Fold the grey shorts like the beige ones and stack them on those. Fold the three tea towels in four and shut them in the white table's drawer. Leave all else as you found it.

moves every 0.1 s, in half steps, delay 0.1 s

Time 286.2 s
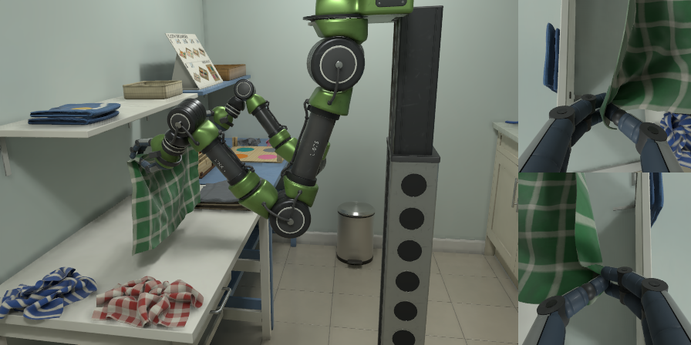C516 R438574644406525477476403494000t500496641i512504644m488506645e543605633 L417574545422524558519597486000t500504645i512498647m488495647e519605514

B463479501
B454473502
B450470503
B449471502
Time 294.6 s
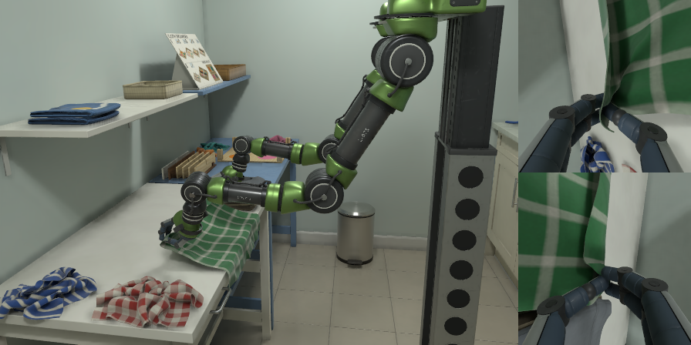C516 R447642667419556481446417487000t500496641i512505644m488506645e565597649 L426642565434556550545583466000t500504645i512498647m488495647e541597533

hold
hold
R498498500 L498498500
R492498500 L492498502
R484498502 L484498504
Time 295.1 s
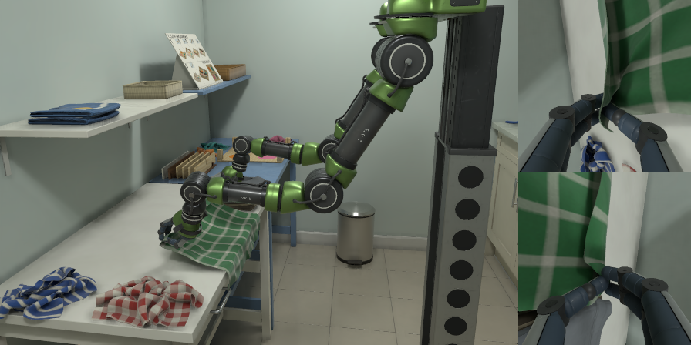C516 R447642667419556481446417487000t500496641i512505644m488506645e565597649 L425642565434556550545583466000t500504645i512498647m488495647e540596533

R478498505 L478496505
R474498505 L474496505
R474498505 L474498507
R474498505500502500500 L474498507500498502500
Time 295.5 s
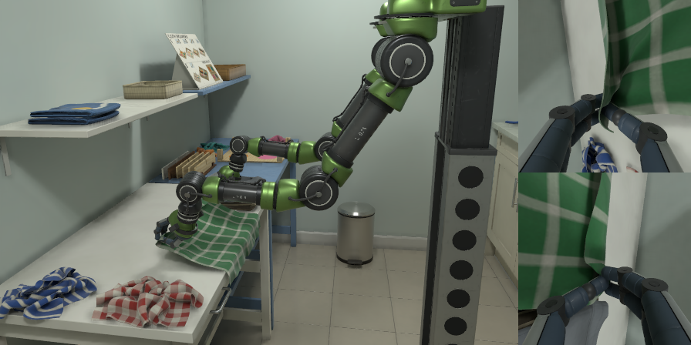C516 R443642668419556481446417487000t500496641i512505644m488506645e560594651 L421642566434556550545583466000t500504645i512498647m488495647e536594534

R474496507 L476498507
R478498505 L480498505
R484498504 L484496502500500500500
R492498502 L492498502
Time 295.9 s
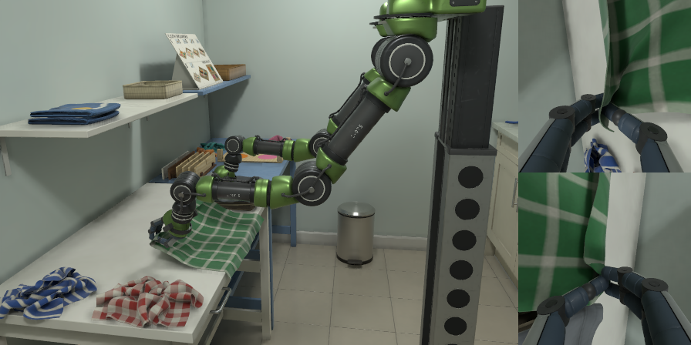C516 R438642669419556481446417488000t500496641i512505644m488506645e556591652 L417642567433556549545583467000t500504645i512498647m488495647e532591534

L496496500
hold
hold
hold
hold
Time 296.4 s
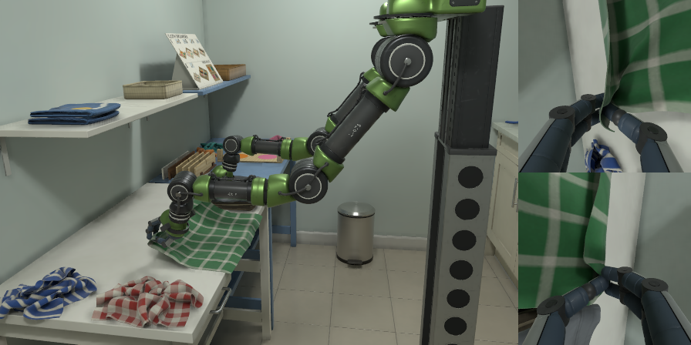C516 R437642669419556481446417488000t500496641i512505644m488506645e556591652 L416642567433556549545583466000t500504645i512498647m488495647e531590534

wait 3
R510496498 L510496498
R518494495502500498500 L520494495
R532490493 L534490493500500498500
R540486491502498496500 L544486491498500498500
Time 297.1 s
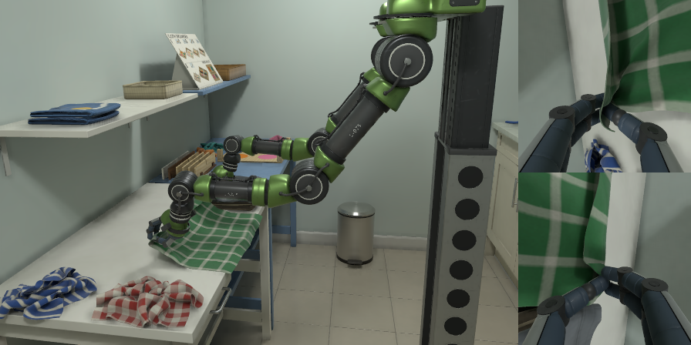C516 R439642669419556482445417487000t500496641i512505644m488506645e558592651 L417642567433556549545583466000t500504645i512498647m488495647e534592534

R546486489 L550486491498500496500
R548486489500498496500 L552486490498502496500
R548492489500500496500 L552492490498502496500
R548496491502498494500 L552498488498502496500
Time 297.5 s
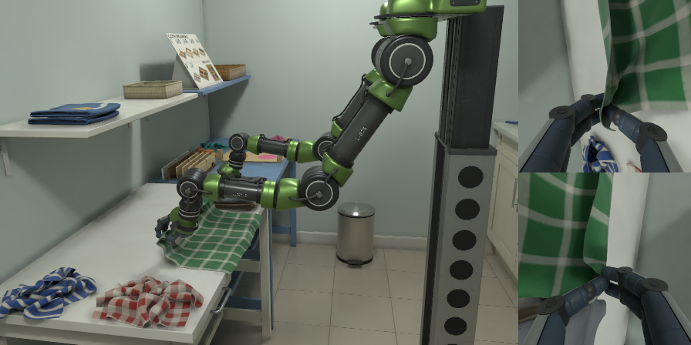C516 R446640667421558481443419486000t500496641i512505644m488506645e564596649 L425640565435558549546581465000t500504645i512498647m488495647e541597533

R546502491502498494500 L550502489496502496500
R548506491502496494500 L550506489496502496500
R546506491 L552508488496504496500
R548508491502498494500 L552508488496504494500
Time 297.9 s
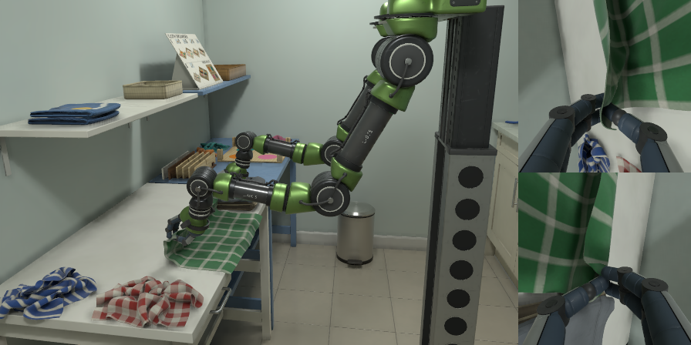C516 R454641665423561481441421485000t500496641i512505644m488506645e570599648 L434641564437561548548580463000t500504645i512498647m488495647e547600532

R548508491502498494500 L552508488
R548510489502496494500 L552508488496504494500
R546512489502496494500 L550512489
R544512491502496494500 L550514491496504494500
